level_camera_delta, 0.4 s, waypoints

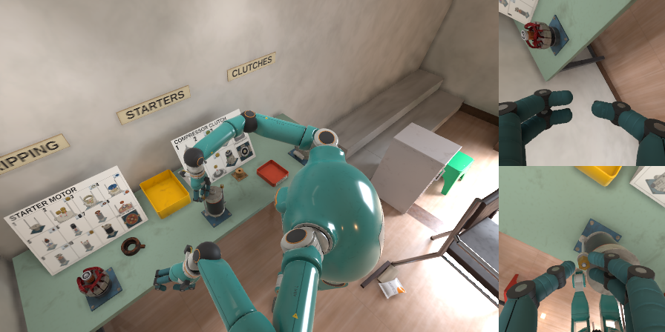R -200 889 650, 0 100 0, 32 0 95, 16, tips 0 -17 145, 12 16 146, -12 16 147. L -253 845 268, -60 79 -9, 80 60 0, 20, tips 0 19 130, 12 -18 131, -12 -18 131. Base. Camera 1087, 0 73 68, 100 0 0

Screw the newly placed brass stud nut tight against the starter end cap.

R502500501500398500501t500500500i500500500m500500500 L500500500t500500500i500499500m500500500 B500500500
